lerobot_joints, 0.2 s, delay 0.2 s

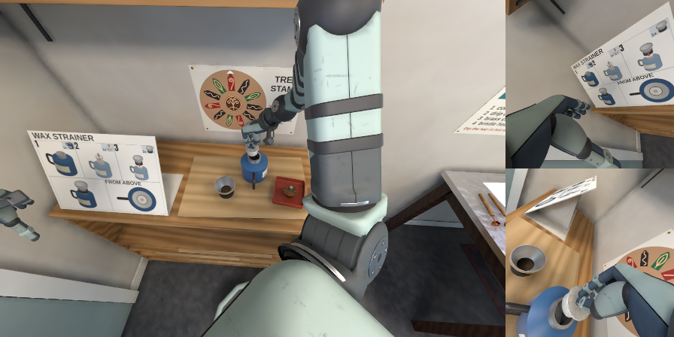R joints 149 14 -42 118 -41 -5 -44, 446 -372 190, -1 1 -100, 96 28 0, 0, tips 14 31 104, 18 41 104, 3 47 106, -11 39 102. L joints 136 36 64 107 68 -1 -21, 532 174 298, 0 0 -100, -100 0 0, 81, tips 13 10 103, 18 -89 104, 3 -89 105, -11 -90 102. Torso joints 794. Base. Head -44 52. Camera 107 -53 660, 44 -42 -79, -69 -72 0
{"right_j1.pos": 149.4, "right_j2.pos": 14.5, "right_j3.pos": -42.1, "right_j4.pos": 118.0, "right_j5.pos": -41.3, "right_j6.pos": -4.8, "right_j7.pos": -44.1, "right_grip.pos": 1, "right_thumb_x.pos": 13.7, "right_thumb_y.pos": 31.3, "right_thumb_z.pos": 103.8, "right_index_x.pos": 17.6, "right_index_y.pos": 41.4, "right_index_z.pos": 104.5, "right_middle_x.pos": 2.5, "right_middle_y.pos": 47.3, "right_middle_z.pos": 105.6, "right_ring_x.pos": -10.6, "right_ring_y.pos": 39.4, "right_ring_z.pos": 101.7, "left_j1.pos": 135.6, "left_j2.pos": 36.5, "left_j3.pos": 63.7, "left_j4.pos": 106.7, "left_j5.pos": 67.8, "left_j6.pos": -0.6, "left_j7.pos": -21.2, "left_grip.pos": 100, "left_thumb_x.pos": 12.6, "left_thumb_y.pos": 10.3, "left_thumb_z.pos": 103.3, "left_index_x.pos": 17.7, "left_index_y.pos": -89.0, "left_index_z.pos": 104.3, "left_middle_x.pos": 3.4, "left_middle_y.pos": -89.5, "left_middle_z.pos": 105.3, "left_ring_x.pos": -10.6, "left_ring_y.pos": -90.1, "left_ring_z.pos": 102.1, "t1.pos": 794.2, "forward.pos": 0.0, "left.pos": 0.0, "turn_left.pos": 0.0, "pan.pos": -43.9, "tilt.pos": 52.4}

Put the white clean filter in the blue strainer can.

{"right_j1.pos": 148.5, "right_j2.pos": 16.2, "right_j3.pos": -43.2, "right_j4.pos": 118.3, "right_j5.pos": -41.2, "right_j6.pos": -3.3, "right_j7.pos": -45.6, "right_grip.pos": 0, "right_thumb_x.pos": 11.8, "right_thumb_y.pos": 40.0, "right_thumb_z.pos": 100.7, "right_index_x.pos": 17.2, "right_index_y.pos": 39.3, "right_index_z.pos": 103.2, "right_middle_x.pos": 3.6, "right_middle_y.pos": 38.9, "right_middle_z.pos": 101.1, "right_ring_x.pos": -10.6, "right_ring_y.pos": 39.2, "right_ring_z.pos": 101.6, "left_j1.pos": 135.6, "left_j2.pos": 36.5, "left_j3.pos": 63.7, "left_j4.pos": 106.8, "left_j5.pos": 67.8, "left_j6.pos": -0.6, "left_j7.pos": -21.2, "left_grip.pos": 100, "left_thumb_x.pos": 12.6, "left_thumb_y.pos": 10.3, "left_thumb_z.pos": 103.3, "left_index_x.pos": 17.7, "left_index_y.pos": -89.0, "left_index_z.pos": 104.3, "left_middle_x.pos": 3.4, "left_middle_y.pos": -89.5, "left_middle_z.pos": 105.3, "left_ring_x.pos": -10.6, "left_ring_y.pos": -90.1, "left_ring_z.pos": 102.1, "t1.pos": 794.3, "forward.pos": -0.1, "left.pos": 0.1, "turn_left.pos": 0.0, "pan.pos": -43.9, "tilt.pos": 52.3}
